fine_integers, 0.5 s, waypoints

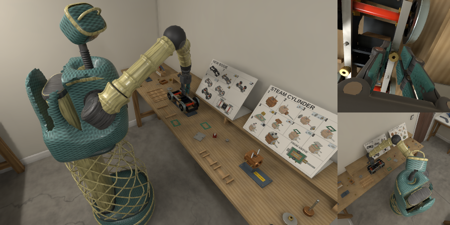R 681 255 113, 0 -1 -100, 98 19 0, 24. Base. Camera 226 -985 883, 19 78 -60, 96 -26 -4
68067,25504,11340,19971,24124,-97,2359,0,0,0

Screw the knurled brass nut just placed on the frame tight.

68129,25476,12285,10779,29364,-79,2345,2,4,0
